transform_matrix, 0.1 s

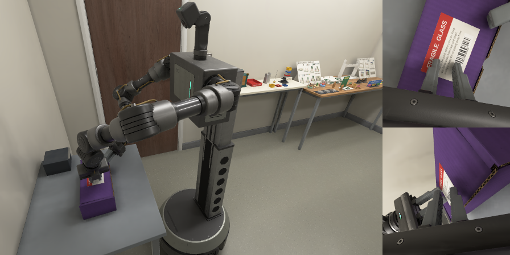R 547 4 929, 74 56 -38, -30 -23 -93, 14. L 595 98 922, 3 -37 -93, -100 -8 0, 22. Base. Camera 560 875 1608, -42 -75 -51, -89 46 6
right matrix: 0.605 -0.301 0.737 0.547 -0.796 -0.230 0.560 0.004 0.001 -0.925 -0.379 0.929; gripper: 0.014
left matrix: 0.074 -0.997 0.031 0.595 -0.925 -0.080 -0.372 0.098 0.373 -0.001 -0.928 0.922; gripper: 0.022
base: 0.000 0.000 0.000

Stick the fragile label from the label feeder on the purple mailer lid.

right matrix: 0.605 -0.300 0.737 0.545 -0.796 -0.229 0.561 -0.018 0.001 -0.926 -0.377 0.928
left matrix: 0.074 -0.997 0.030 0.598 -0.925 -0.080 -0.372 0.068 0.373 0.000 -0.928 0.931
